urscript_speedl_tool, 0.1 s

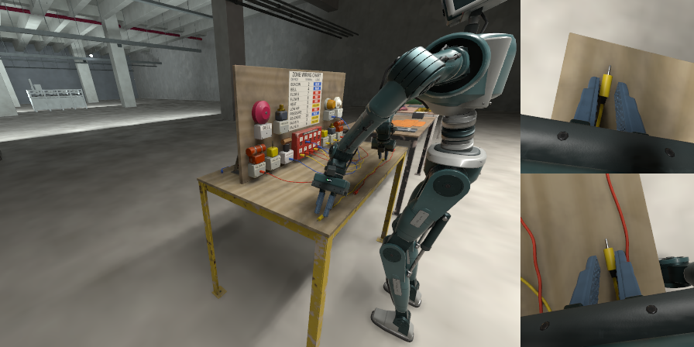R 704 394 1205, 34 87 37, 74 0 -67, 20. L 198 394 628, -33 87 -37, -75 0 66, 20. Base. Camera 420, -1 37 93, 100 2 0

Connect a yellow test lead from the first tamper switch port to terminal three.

speedl(in_tool([-0.023, -0.004, 0.038, 0.01, -0.01, 0.00]), a=5) # right
rq_move(209) # right
speedl(in_tool([-0.017, -0.003, 0.031, 0.00, 0.01, 0.00]), a=5) # left
rq_move(208) # left
set_base([0.000, 0.000, 0.00])
